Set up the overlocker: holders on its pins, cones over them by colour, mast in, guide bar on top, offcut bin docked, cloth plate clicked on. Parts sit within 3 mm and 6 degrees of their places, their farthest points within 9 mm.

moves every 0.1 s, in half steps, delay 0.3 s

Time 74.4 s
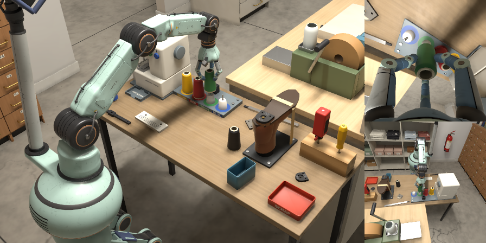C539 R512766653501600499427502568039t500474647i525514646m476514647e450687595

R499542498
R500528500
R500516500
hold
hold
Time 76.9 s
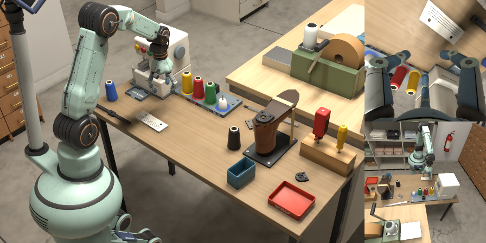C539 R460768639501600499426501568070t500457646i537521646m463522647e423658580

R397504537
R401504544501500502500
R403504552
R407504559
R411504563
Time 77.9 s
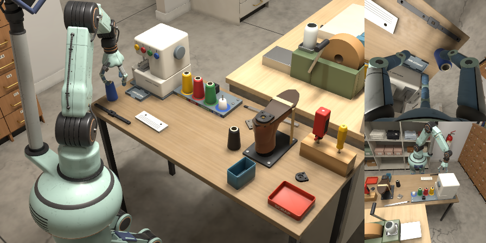C539 R407770663501600499426502568070t500457646i537521646m463522647e407660591

R481502519
hold
R501500502
hold
hold
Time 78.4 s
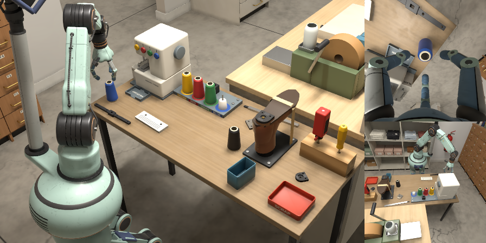C539 R396771675500600499426501568070t500457646i537521646m463522647e402666600

hold
hold
R501516497503500501500t500505500i496498500m504497500
R501536497
R501552497t500505500i496497500m505497500
R502562499t500505500i496497500m505497500
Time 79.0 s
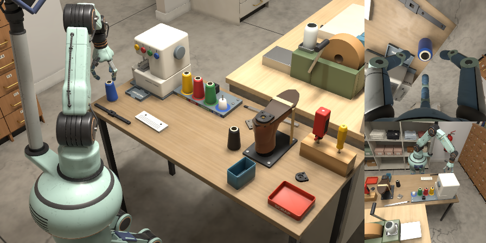C539 R396771675500600500426500568070t500457646i537521646m463522647e402666600

R500556500t500505500i496498500m505497500
R500542500t500505500i496498500m505497500
R499524498t500505500i496498500m505497500
Rt500505500i496498500m505497500
R500500500t500504500i496498500m505497500
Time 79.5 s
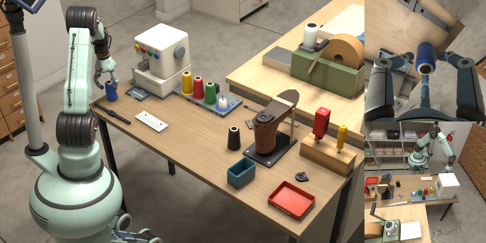C539 R396785675500600500426500568053t500466646i531518646m470517647e402671605

Rt500504500i496498500m505497499
Rt500504500i496498500m500500499
Rt500501500i500499500m502499499
Rt500504498i494496498m508495497
Rt500509496i489493495m515491494
Rt500512495i485491493m517490493
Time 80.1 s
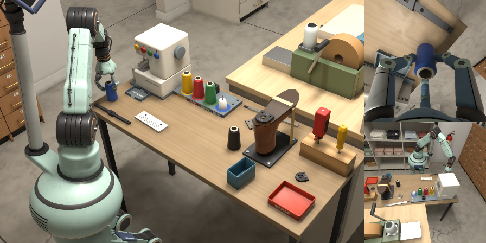C539 R396787674500600500426500568042t500472647i525515647m475515647e402672606

Ri485492494
R502496499
R505482497
R516466492
R543460478
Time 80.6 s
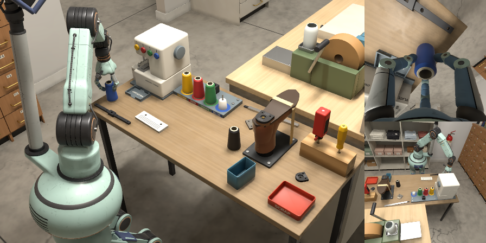C539 R396787674500600500426500568039t500473646i525514646m477513646e402672606

R568462465
R584470457
R591478453
R594482452
R594484452
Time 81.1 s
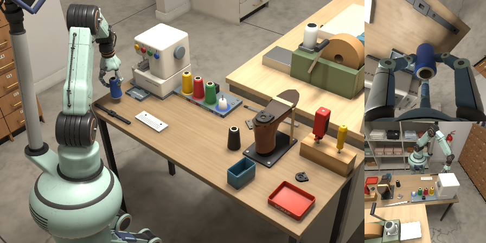C539 R407778669500600501426499568039t500473646i525514646m477513646e408665598

R595484453
R595482453
R594482456
R594482456
R595482458
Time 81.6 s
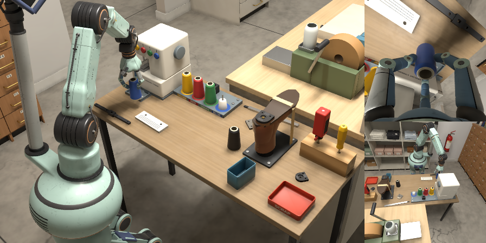C539 R430774657500600501426499568039t500473646i525514646m477513646e415661589

R597482457
R596482460i485494494m515490494
R599482461
R596484464
R597484466
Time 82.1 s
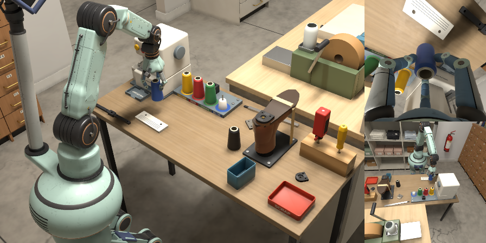C539 R459769644500600501426499568039t500473646i524514646m477513646e423659581

R598484468498502501500
R601482469
R602482475499500498500
R602482479
R604484492i487492495m516491493
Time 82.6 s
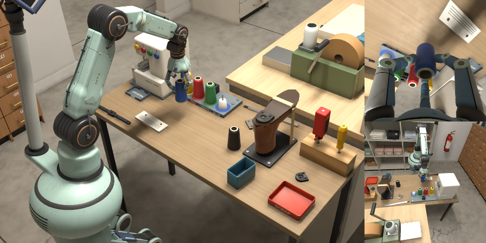C539 R485764635499600500427499568039t500473646i524515646m476513647e434663580

R603486503
R595492523
R583500539
R558510542
R535512538
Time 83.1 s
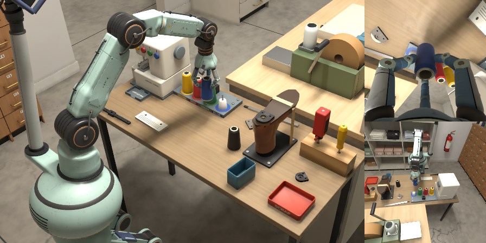C539 R513759632499600500426499568039t500473646i524514646m476513647e449676584

R515508524
hold
R500498500
hold
hold
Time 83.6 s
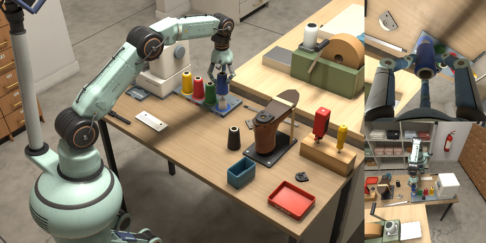C539 R524762641499600500426500568039t500473646i524514646m476513647e456688589

hold
hold
R501506502
R502514504
R502522504
R501530502
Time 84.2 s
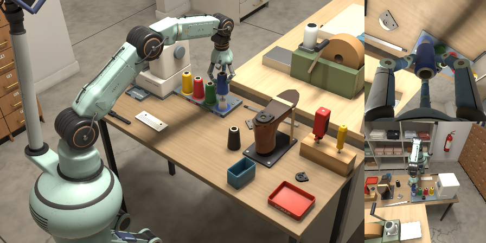C539 R525761641500600500426500568039t500473646i524514646m476513647e456687589

R500542500
R498552501
R500554500501500497500
R499552498
R499544498
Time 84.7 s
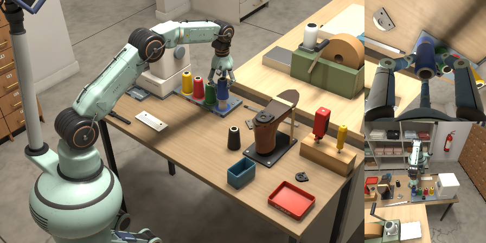C539 R525772641500600500426500568039t500473646i524514646m476513647e458691591

R500530500i486492494m517491492
R500516500
hold
hold
hold
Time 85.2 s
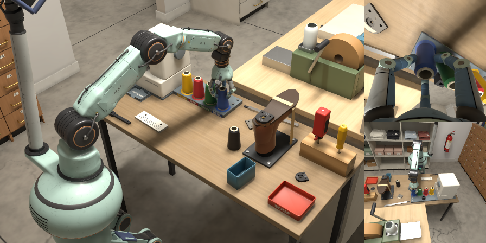C539 R525782641501600501427500568039t500473646i524514646m477513647e459693592

Rt500510497i486493495m515492494
Rt500501501i494497499m507496498
Rt500481506i512508505m490506504
Rt500463505i531518505m468519505
Rt500454500i538522501m458525501
Rt500465495i535520496m464521496
Rt500481495m479512494
Rt500492497
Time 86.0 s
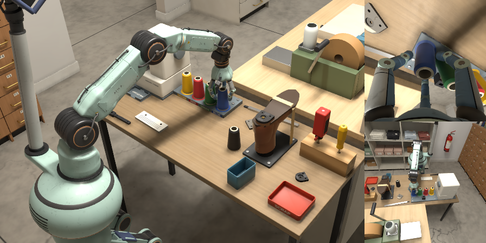C539 R525782641501600501427500568068t500454652i536521651m466519651e459693592

Rt500498499
Rt500499500
Rt500501500i498499500m503498500
R500486500t500514500i490494500m511494500
R500468500t500512500
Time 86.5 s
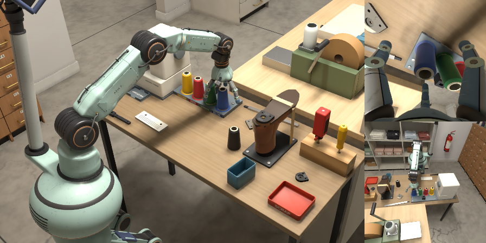C539 R525782641501600501427500568142t500419647i570541647m430540647e459693592

R501444502t500510499i492495499m509495499
R503426501499500503500t500505499i498499499m503498499
R503432501i497498500m502498500
R500448500t500496501i496498501m504497501
R500470500t500496500i498499500m501499500
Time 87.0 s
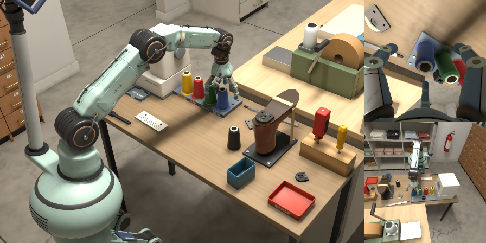C539 R525773642501600501426500568120t500432647i559534647m442534646e457690590

Rt500501500i497498500m504498500
Rt500509501i491495501m510495501
Rt500503500i501500500m499501500
hold
B506497500
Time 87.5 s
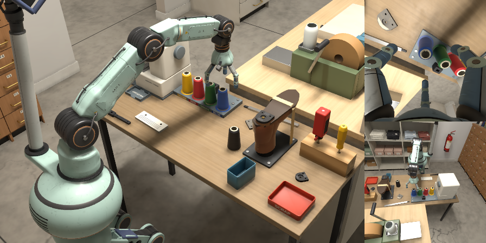C539 R525763641500600500426500568113t500433647i555532647m446531647e457689590

B518490499
B531482499
B541476499
B546474499
B542476498
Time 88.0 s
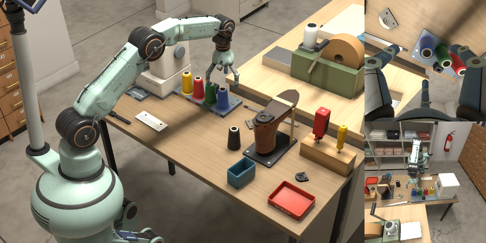C539 R529763643500600500427500568114t500435647i557532647m444532647e464689592

B534480499
B520488499
hold
hold
hold
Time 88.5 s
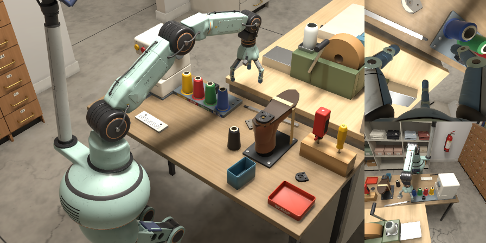C539 R554764650499600500427500568114t500435647i557532647m444532647e485689598

hold
hold
hold
hold
R498502496500508500500t500509500i493496500m508495500
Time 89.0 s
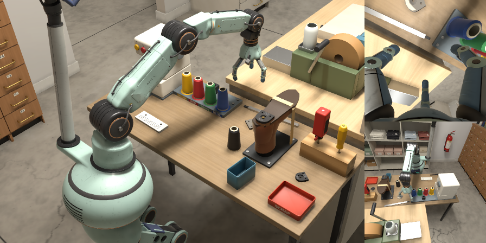C539 R555763650500600500427500568114t500435647i557532647m444532647e486689599

R498506492500516500500t500512500i491495500m510494500
R498508487500524500500i491495500m510494500
R497510486500530500500t500506500i491495500m510494500
R499510485500534500500t500504500i490495500m510494499
R499510485500536500500t500504500i490495498m510494495
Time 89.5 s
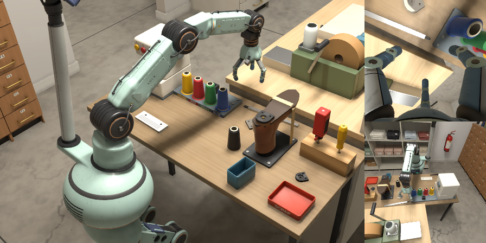C539 R555764649500600500431500572101t500442647i552529647m450529647e486688598

R500512482500536500500t500506500i490494494m510494491
R500512482500536500500t500510497i490494489m511494487
R503510483500536500500t500512493i489494488m510494491
R503510485499536498500t500512490i491495492m503498495
R506512486499536498500t500512489i497498496m503499499
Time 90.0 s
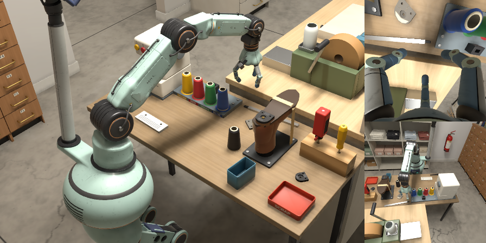C539 R554767644500600500460499592068t500452647i535520643m467519640e486685596

R506510486500536500500t500509492i498499498m502499499
R506512486500536500500t500505499i497498499
R509512486500534500500t500498505i493496497m505497497
R510512488500534500500t500495503i499499500m501500500
R512514489500536500500t500500497
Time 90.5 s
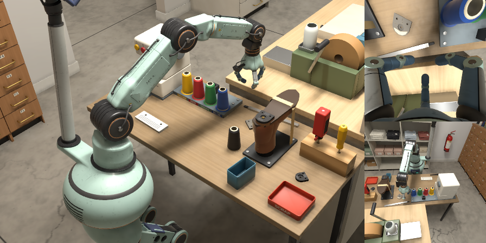C539 R555770640500600500490500599044t500470634i526515633m475515633e486685594

R512518489500536500500t500503495m498501501
R513522491500536500500t500504497
R513528491500536500500t500501499i497498498m503498498
R514534493499536498500t500501499i501501500m500500501
R515546494499534498500t500501500m499500501
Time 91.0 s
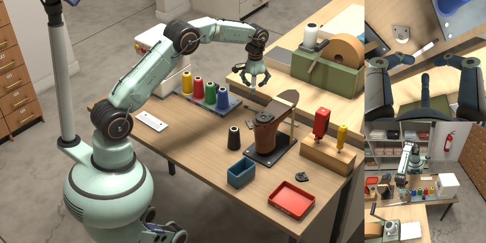C539 R559774637500600500527500596040t500470633i524513632m476514632e489687594

R515552494500530500500
R512552496500524500500
R508542498502516499500
R502524499500508500500
R502508499
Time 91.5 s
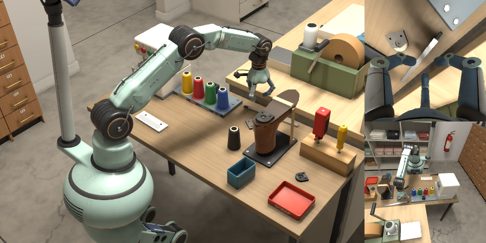C539 R562785635500600500553500585040t500472633i524514632m476514633e493693594

hold
R500500500
hold
hold
hold
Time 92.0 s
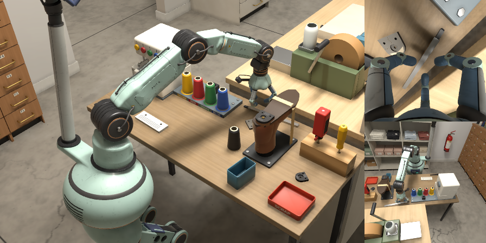C539 R563790635500600500560500580040t500472633i524514632m476514633e494696595

R501514506
R500528513502502499500
R500542513
R500550509
R502550504
R501542502
R500530500
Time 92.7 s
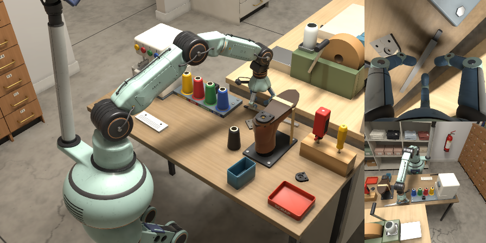C539 R563797637500600500560500580040t500472633i524514632m476514633e496701597

R500520500
R500510500
hold
Rm500501501
hold
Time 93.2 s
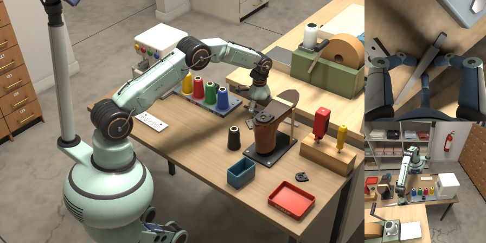C539 R564805638500600501560499580040t500472632i525514632m476513632e497705598

Rt500505501i496498501m504498501
R500506500
hold
Rt500503500i496498500m504498500
R499504498i496498500m504498500
Rt500503500m504498500
Ri497498501m504498501
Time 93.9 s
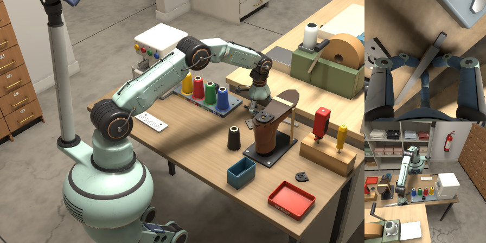C539 R564805638500600501560499580031t500477632i521512632m479512632e497705598

R500504500t500503501i497498501m504498501
Rt500498500i496498500m499500500
Rt500498500i496498500
Ri496497500
Ri496498501
